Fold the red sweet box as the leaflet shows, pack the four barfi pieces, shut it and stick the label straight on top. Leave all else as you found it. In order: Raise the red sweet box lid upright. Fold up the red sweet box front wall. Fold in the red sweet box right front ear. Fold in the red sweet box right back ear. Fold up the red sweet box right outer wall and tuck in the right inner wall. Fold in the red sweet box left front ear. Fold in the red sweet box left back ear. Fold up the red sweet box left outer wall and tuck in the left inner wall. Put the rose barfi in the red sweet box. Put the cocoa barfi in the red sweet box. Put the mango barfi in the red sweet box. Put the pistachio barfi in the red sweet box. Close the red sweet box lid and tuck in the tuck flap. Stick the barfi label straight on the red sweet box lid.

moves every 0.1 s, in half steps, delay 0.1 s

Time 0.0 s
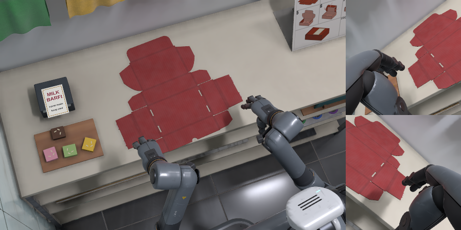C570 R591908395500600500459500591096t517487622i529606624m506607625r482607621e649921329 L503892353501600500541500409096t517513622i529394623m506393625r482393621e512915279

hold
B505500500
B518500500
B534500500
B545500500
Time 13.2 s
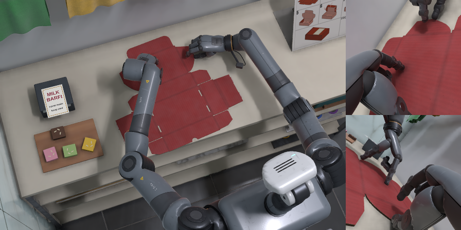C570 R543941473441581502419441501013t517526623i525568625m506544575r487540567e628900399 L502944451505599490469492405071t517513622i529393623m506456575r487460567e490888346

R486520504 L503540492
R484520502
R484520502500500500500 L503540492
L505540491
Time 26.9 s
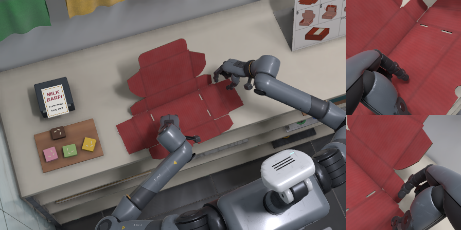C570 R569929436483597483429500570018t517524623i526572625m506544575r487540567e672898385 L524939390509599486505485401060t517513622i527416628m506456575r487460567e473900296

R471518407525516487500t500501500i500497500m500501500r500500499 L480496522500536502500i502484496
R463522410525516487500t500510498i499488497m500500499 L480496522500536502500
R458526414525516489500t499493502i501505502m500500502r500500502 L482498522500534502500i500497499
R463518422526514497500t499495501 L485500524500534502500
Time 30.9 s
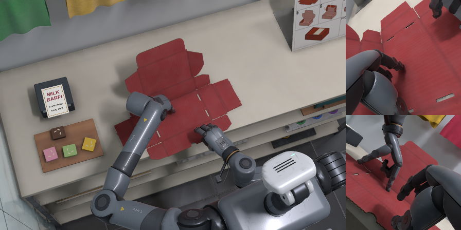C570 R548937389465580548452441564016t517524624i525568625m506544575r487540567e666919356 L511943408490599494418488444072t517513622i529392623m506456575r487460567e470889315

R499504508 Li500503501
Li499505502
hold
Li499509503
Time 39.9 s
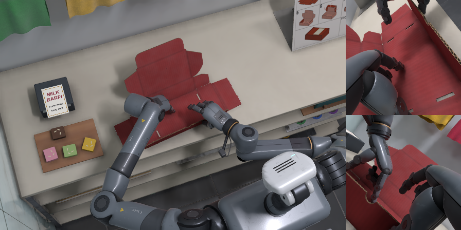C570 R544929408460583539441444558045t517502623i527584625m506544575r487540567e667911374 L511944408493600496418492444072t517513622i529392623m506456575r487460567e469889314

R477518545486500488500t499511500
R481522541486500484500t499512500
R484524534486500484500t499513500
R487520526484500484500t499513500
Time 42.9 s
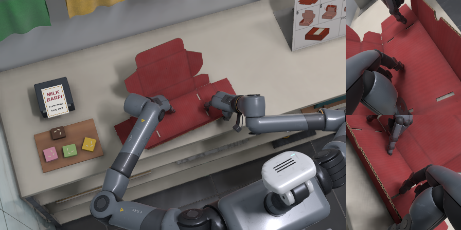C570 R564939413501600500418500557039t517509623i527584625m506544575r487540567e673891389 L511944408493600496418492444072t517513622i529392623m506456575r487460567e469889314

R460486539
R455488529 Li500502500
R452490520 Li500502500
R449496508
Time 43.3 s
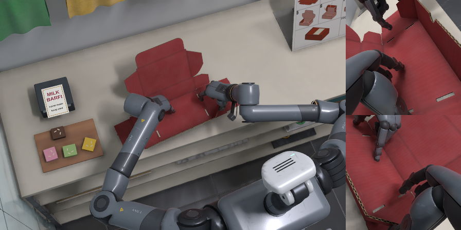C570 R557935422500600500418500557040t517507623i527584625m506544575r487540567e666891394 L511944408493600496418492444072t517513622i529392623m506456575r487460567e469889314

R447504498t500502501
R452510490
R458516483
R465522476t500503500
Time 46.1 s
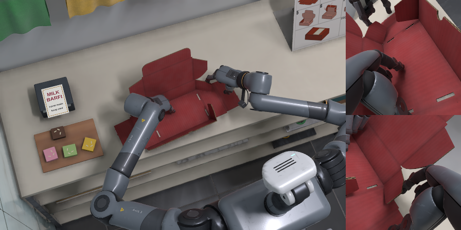C570 R564935437487599509419484556039t517508623i527584625m506544575r487540567e674889389 L511944408493600496418492444072t517513622i529393623m506456575r487460567e469889314

R454500469496498496500
R451510478495498495500 Li500502500
R450516488 Li500502500
R451522498498500496500 Li500502500
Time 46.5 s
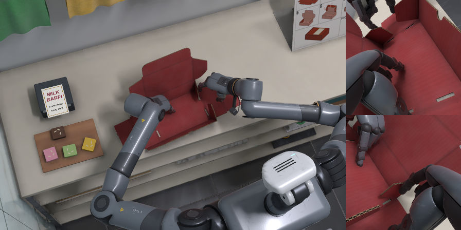C570 R556933429490599507418488556039t517508623i527583625m506544575r487540567e667894392 L511944408493600496418492444072t517513622i529393623m506456575r487460567e469889314

R454526505495500495500 Li500502500
R459526515 Li500502500
R466524520498500496500 Li500502500
R480516518i500501499 Li500502500
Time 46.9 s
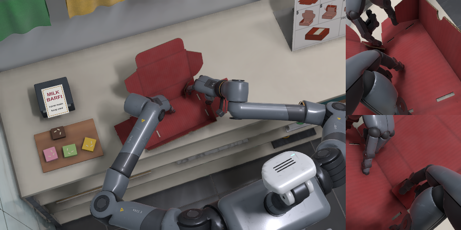C570 R546938428493600505418492557039t517508623i527583625m506544575r487540567e657898394 L511944408493600496418492444072t517513622i529392623m506456575r487460567e469889314

R491510511
hold
Ri500502500
hold
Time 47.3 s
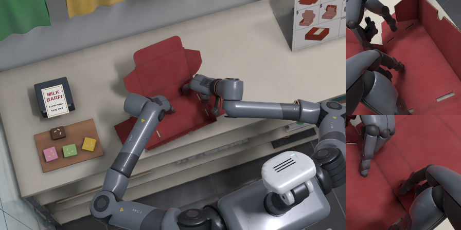C570 R544939430494600504418493557039t517508623i527583624m506544575r487540567e654898395 L511944408493600496418492444072t517513622i529392623m506456575r487460567e469889314

R501502506t500502500i500497501
R521486504t500508500i499491500
R545470505t500512500i499487500
R561470521i499488500
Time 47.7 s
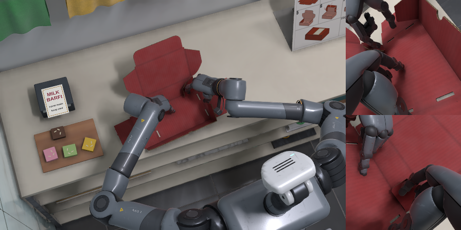C570 R546938430494600505418493557035t517510623i527580625m506544575r487540567e656897395 L511944408493600496418492444072t517513622i529392623m506456575r487460567e469889314

R565480539t500508500i499491500
R555498520501494508500t500507500i500496500 Li500503500
R543514485506488517500t501500500i500497500e571484457
R540520467511484523500t501513497i499485495m500500498r500500498
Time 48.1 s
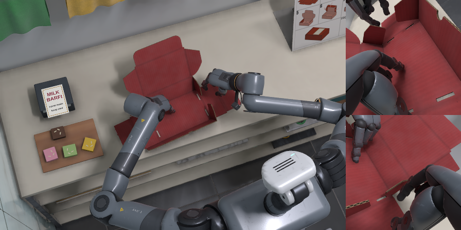C570 R559932433492600505417490555017t517522623i525567625m506544575r487540567e669891392 L511944408493600496418492444072t517513622i529392623m506456575r487460567e469889314

R540522463511484525500t500502500i500499500m500500499r500500499
R538524463511484523500t499503501r500500501
R536524464511484523500t500507499i499495499r500500499
R536526466511484523500t500499501i500503501m500500501r500500501
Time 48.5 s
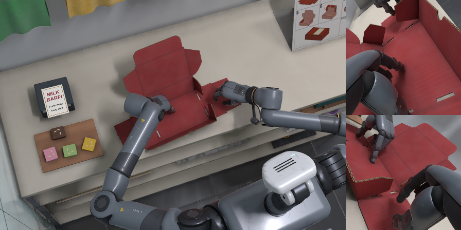C570 R567936424474596512415471543010t517527623i525563624m506544574r487540566e684889379 L511944408493600496418492444072t517513622i529392623m506456575r487460567e469889314

R534526468511484523500t500499500
R520526484506490515500t500496501
R504524500
R493520507
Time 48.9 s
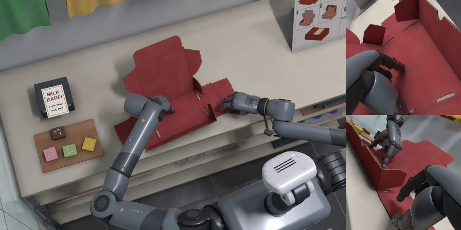C570 R574940416458589516416455531011t517527623i525566625m506544575r487540567e692888367 L511944408493600496418492444072t517513622i529392623m506456575r487460567e469889314

R493518507 Li500502500
hold
Rt500498500
Rt500497501
Rt500496501
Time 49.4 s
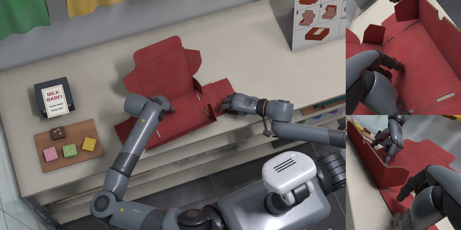C570 R573942416458589516416455531009t517529623i525566625m506544575r487540567e692890366 L511944408493600496418492444072t517513622i529392623m506456575r487460567e469889314

hold
R493510509t500495501
R487512508
R485512508t500495501
R487512508
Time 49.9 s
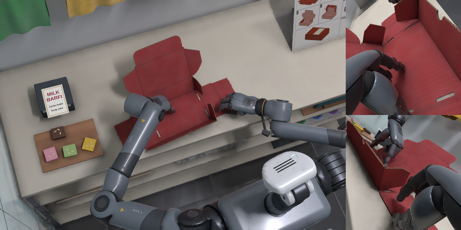C570 R572942416458589516416455531010t517528623i525566625m506544575r487540567e691890367 L511944408493600496418492444072t517513622i529392623m506456575r487460567e469889314

R489514509t500496501
R489516509 L499546492
R489516509
R489516509t501500500 L501546492i500502500
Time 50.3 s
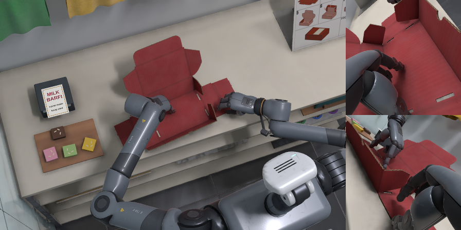C570 R571941416458589516416455531015t516524624i525566625m506544575r487540567e690891368 L511944408493600496418492443072t517513622i529393623m506456575r487460567e469889314

hold
R491516509t501502500 L501546492
R489514509t502504500 L501546492
R489512509 L503546492i500501500
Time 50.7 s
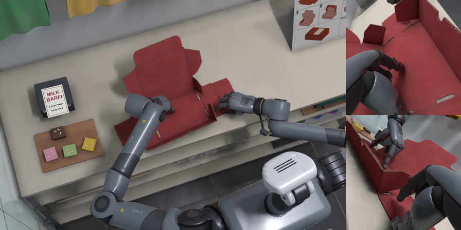C570 R570941417459590516416456531017t516522624i525566625m506544575r487540567e690891368 L511944408493600496418492443071t517513622i529393623m506456575r487460567e469889314

R489508509t502506499
R491504509t502508499
R491500507t502509499 Li500500499
R491496507500500500500t502511499 Li500499499
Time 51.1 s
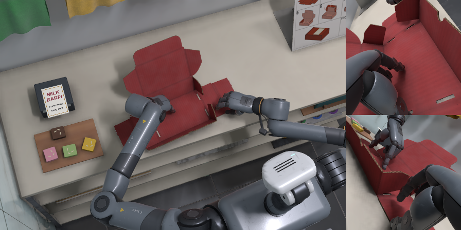C570 R570941417459590515416456531018t517521624i525566625m506544575r487540567e690891369 L511944408493600496418492443071t517513622i529394623m506456575r487460567e469889314

R489492507498500498500t502512498 Li500499499
R487488508497500494500t502514498 Li500499499
R485488508497500492500t502515497 Li500499499
R485486506495500491500t502517497 Li500498499
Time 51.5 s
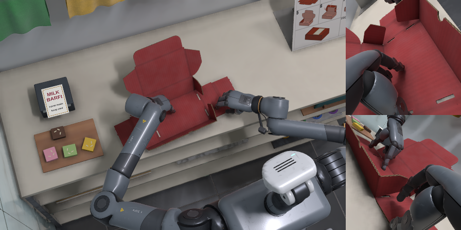C570 R569938417462591515414460532019t517520625i525566625m506544575r487540567e689889371 L511944408493600496418492443071t517513622i529394623m506456575r487460567e469889314

R483484506495500491500t502518496
R480484504495500489500t503519496 L499548490
R478484505494500487500t503520496 Li500498498
R476484503494500487500t503521495 Li500498498
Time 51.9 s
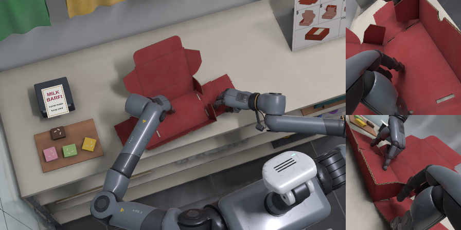C570 R568935416471595511411469534017t516521624i525566625m506544575r487540567e688885377 L511944408493600496418492443071t517513622i529393623m506456575r487460567e469889314

R474486503495500489500t503521495
R474490503495500489500t504522495 L499546490
R472492503495500489500t504522494 Li500498498
R472494501495500489500t504523494 L499546492
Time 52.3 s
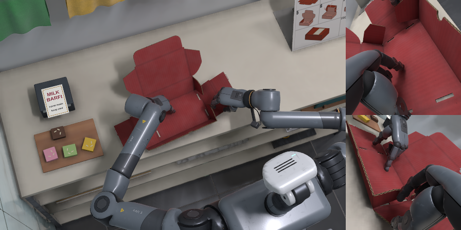C570 R565931415481598508409480535016t516523624i525566625m506544575r487540567e684883384 L511944408493600496418492443072t517513622i529392623m506456575r487460567e469889314

R487498495495498493500t504523494 L497546494
R507506493t504523494 L496544496
R522512495501502510500 L500532498488502514500
R528512497506504519500t499497501 L506516501i500501500
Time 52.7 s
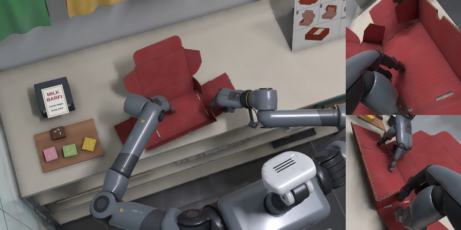C570 R565930413485599506408484535000t520543619i525566625m506544575r487540567e682881387 L510944408493600495418492443073t517513622i529390622m506456575r487460567e469889314

R532510494509506523500t497485504 L511502505i500501500
R534508494509506523500t497483505 L513490507
R528506501503510508500 L508480503
R519506508495514493500t499494501e504494498 L504474502
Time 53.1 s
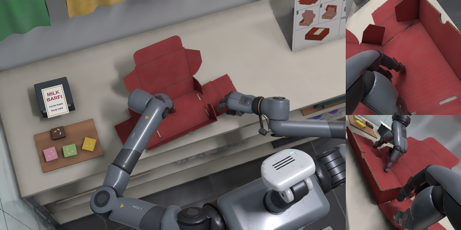C570 R572932412471595512413468537008t517530623i525566625m506544575r487540567e691883374 L512942409489599491418486444070t517513622i529395624m506456575r487460567e470888317

R514504512492518485500 L498482500i500498499
R514506514492518483500 Li500499500
R516504514492518483500
R518504514492518485500
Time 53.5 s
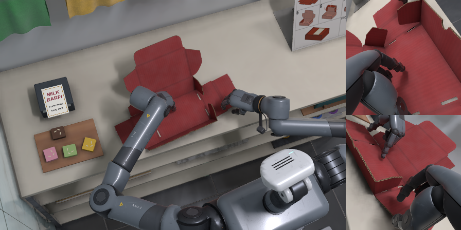C570 R575933414483598510416480550012t517527623i525566625m506544575r487540567e691882375 L512939409487599491418484444070t517513622i529396624m506456575r487460567e469887318

R511504509495512491500
R504502504498504496500
hold
hold
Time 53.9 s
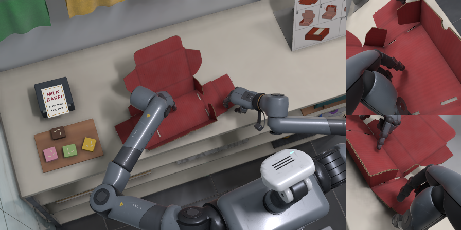C570 R578933416489599508419486557012t517527623i525566625m506544575r487540567e690881377 L512939409487599490419484444071t517513622i529394624m506456575r487460567e469887318

hold
hold
R500500498
R499498494
R501498494
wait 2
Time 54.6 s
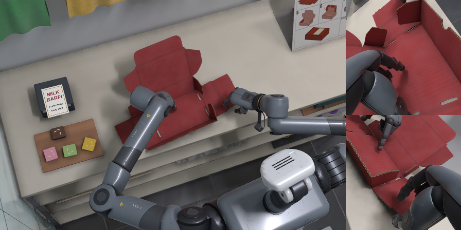C570 R578933415489599508419486556012t517527623i525566625m506544575r487540567e690881376 L512939409487599490419484444071t517513622i529394624m506456575r487460567e469887318

hold
R499502508502516502500t500495500i500505500 L503492494500484498500
R500502514504530504500t500490500i501510500 L507486487500470498500
R504502516504536504500t500485500i501515500 L508482483500464498500
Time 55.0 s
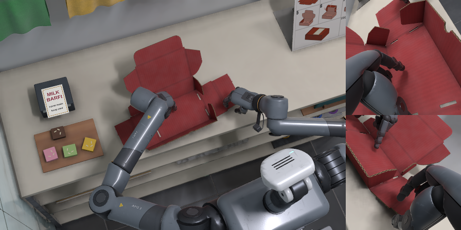C570 R577933417489599510423485563015t517524623i525569625m506544575r487540567e690883376 L513938408488599489423484438071t517513622i529394624m506456575r487460567e469887317

R508504513504536504500t500482500i501517500 L510482483500464498500
R510506513504536504500t500481500i502518500 L512484482500464498500
R510506515507534505500t500481500i501518500 L512484484500464498500
R507504511509522507500t500482498i501516499 L514484484500466496500
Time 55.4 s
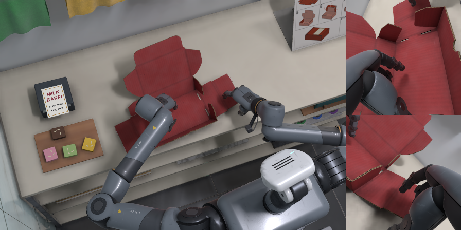C570 R579934420489598516444481580047t517503624i527590625m506544575r487540567e687894371 L515934404493599486443485419071t517513622i529394624m506456575r487460567e467887311

R503502508509510509500t500487498i501512498 L516486482500466496500
R503502506511504509500e506504479 L518486480500464498500
R501504506511502511500 L520488480500464498500
R501504506511502511500 L520494478500464498500
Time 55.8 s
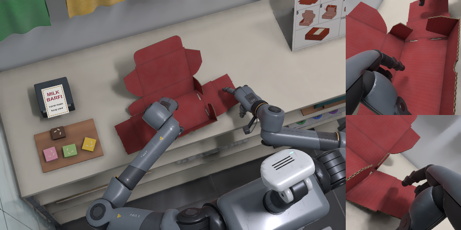C570 R580934422485596523451472583070t516488622i529604624m506544575r487540567e686898366 L518931400498599485463485408071t517513622i529394624m506456575r487460567e467889307

R503504506511502511500 L519500476500464498500
R503502506511502511500 L517502476500466498500
R503502506511504511500 L515502476500466498500
R503502506511504511500 L515502476498464496500
